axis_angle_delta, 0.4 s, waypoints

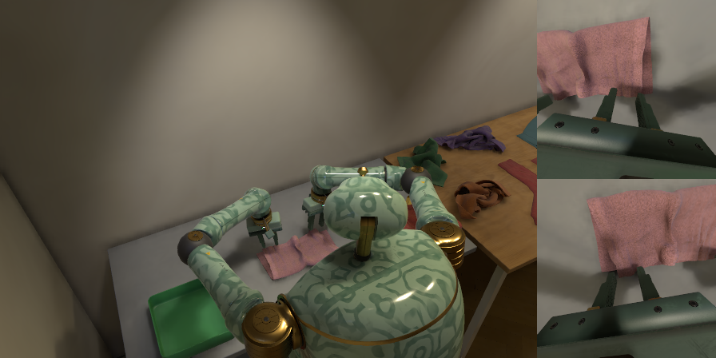R 535 -158 61, -3 14 -99, -3 99 14, 37. L 540 26 64, -4 -14 -99, 38 92 -14, 34. Base. Camera -336 409 1152, 70 -32 -64, -45 -89 -6

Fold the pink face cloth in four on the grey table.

right position: 0.6 -0.9 -4.1; rotation: -0.97 -0.15 -0.19 6.2
left position: 0.6 1.7 -4.1; rotation: 0.56 -0.15 0.82 11.0
base: 0.0 0.0 0.0
